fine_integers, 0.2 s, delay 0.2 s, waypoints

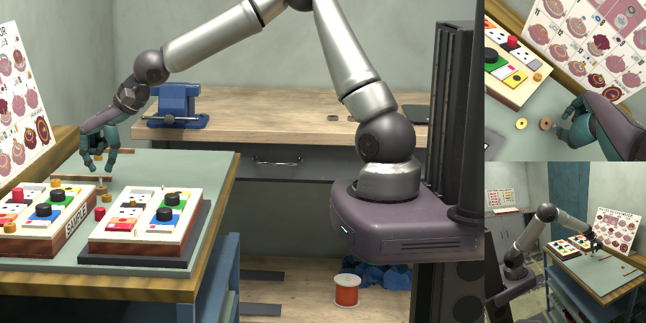R 616 -186 68, 0 0 -100, 98 -21 0, 8, tips 15 31 124, 15 63 125, 6 44 74, -10 40 66, -21 39 59. Base. Camera 510 1387 547, -12 -95 -29, -99 12 0
61622,-18551,6762,-24449,-19727,-16,773,1460,3059,12431,1523,6296,12506,633,4367,7449,-986,4020,6608,-2136,3928,5947,0,0,0

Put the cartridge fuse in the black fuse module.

61730,-18400,6504,-24495,-19689,23,767,1450,3060,12382,1482,6329,12508,544,4360,7392,-996,4026,6611,-2143,3900,5994,12,42,0
